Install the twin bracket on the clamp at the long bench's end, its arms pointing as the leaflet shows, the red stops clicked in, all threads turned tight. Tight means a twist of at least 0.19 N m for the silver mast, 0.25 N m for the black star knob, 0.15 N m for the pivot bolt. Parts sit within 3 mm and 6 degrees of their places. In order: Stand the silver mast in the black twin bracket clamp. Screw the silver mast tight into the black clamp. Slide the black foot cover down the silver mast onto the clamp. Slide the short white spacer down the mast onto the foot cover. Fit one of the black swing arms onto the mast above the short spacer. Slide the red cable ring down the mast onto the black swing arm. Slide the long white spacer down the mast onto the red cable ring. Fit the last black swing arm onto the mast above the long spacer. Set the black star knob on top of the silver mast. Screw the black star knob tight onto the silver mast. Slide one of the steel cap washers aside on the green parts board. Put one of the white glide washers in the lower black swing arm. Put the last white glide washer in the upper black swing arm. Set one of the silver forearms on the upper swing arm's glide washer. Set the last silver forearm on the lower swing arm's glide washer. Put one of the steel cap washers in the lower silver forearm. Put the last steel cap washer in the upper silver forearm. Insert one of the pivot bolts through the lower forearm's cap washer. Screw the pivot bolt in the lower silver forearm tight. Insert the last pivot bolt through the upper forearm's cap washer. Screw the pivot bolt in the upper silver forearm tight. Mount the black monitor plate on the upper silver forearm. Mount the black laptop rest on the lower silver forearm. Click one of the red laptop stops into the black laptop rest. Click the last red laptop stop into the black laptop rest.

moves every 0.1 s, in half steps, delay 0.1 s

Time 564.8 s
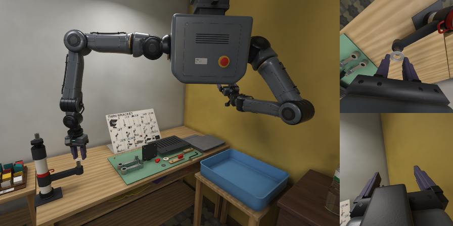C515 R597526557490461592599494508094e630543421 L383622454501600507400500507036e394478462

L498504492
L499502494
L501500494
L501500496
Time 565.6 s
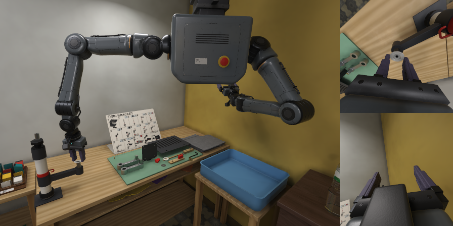C515 R597526557490461592599494508094e630543421 L383623452501598518400500506036e394482462

L498506499527500500500
L500508500524500498500
L500506500516500500500
L500502500506500501500
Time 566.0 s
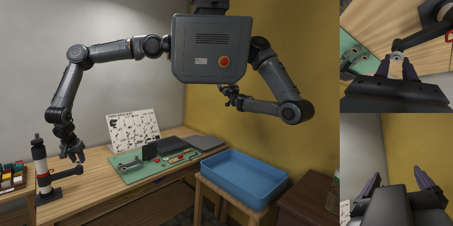C515 R597526557490461592599494508094e630543421 L383624452503593536400501506036e395493461

hold
hold
L500516502
L500528502
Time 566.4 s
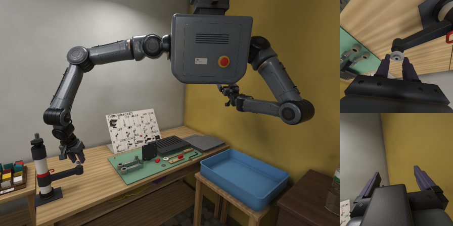C515 R597526557490461592599494508094e630543421 L383625452503593537400500506036e396497461

L502528500
L500518498
L500510500
hold
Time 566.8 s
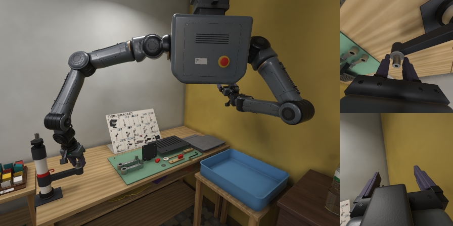C515 R597526557490461592599494508094e630543421 L383630452503593537400500506036e397501460

hold
hold
L500500500500500500510
hold
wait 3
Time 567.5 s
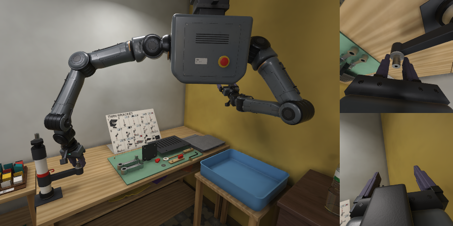C515 R597526557490461592599494508094e630543421 L383630452502593537400500506045e397501460

hold
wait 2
L500472500
L504446501
L522444513498500500500
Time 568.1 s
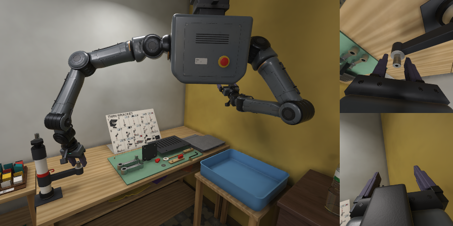C515 R597526557490461592599494508094e630543421 L383626452502593537400500506046e396495461

L550462529494500499500
L575476543494500499500
L589484550492500500500
L595488553492500500500
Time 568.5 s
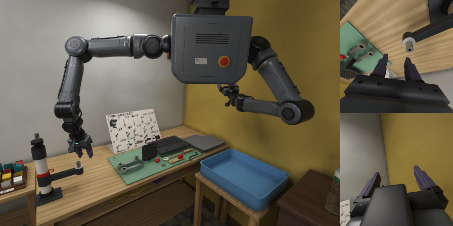C515 R597527557490461591599494508094e630543421 L396618459502594533400500506046e394481462

L596490555492502500500
L596494555492504500500
L595498553492508500500
L597504550490516500500
